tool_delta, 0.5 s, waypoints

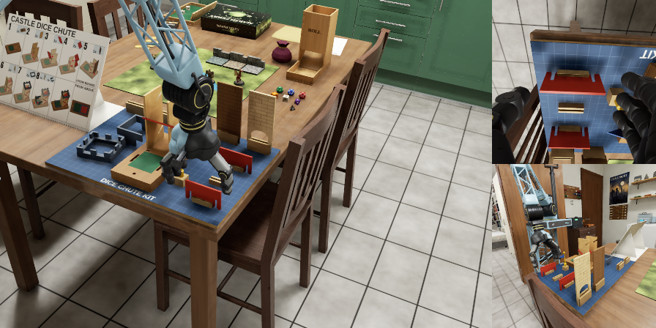R -78 753 1023, 8 98 20, -90 -2 44, 119, tips 0 -72 176, 30 71 178, 0 70 178, -30 71 178. Base. Camera 855, 3 57 82, 100 -5 0

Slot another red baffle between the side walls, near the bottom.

R501500537501501500501t500500500i500500500m500500500r500499500 B500500500
